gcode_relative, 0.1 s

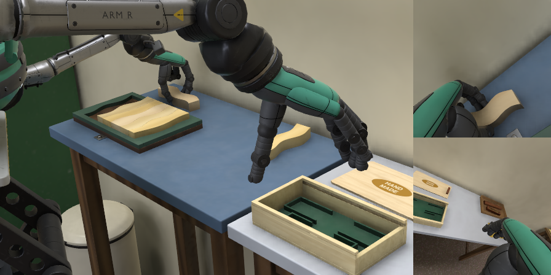R 413 -420 269, 0 0 -100, 100 0 0, 96, tips 15 -12 123, 21 106 124, 4 106 125, -13 107 122, -28 104 102. L 468 508 25, 6 3 -100, -93 -37 -7, 33, tips 15 -22 124, 24 -69 126, 7 -70 125, -10 -40 66, -21 -39 60. Base. Camera 132 -1086 638, 22 88 -41, 96 -28 -8

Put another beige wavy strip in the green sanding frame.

T2 G91 G1 X0.0 Y0.0 Z0.0 A0.0 B0.0 C0.0 S15.8
T2 M100 (thumb) 0.0 1.6 0.0
T2 M100 (index) -0.5 -1.1 0.1
T2 M100 (middle) 0.0 1.9 0.0
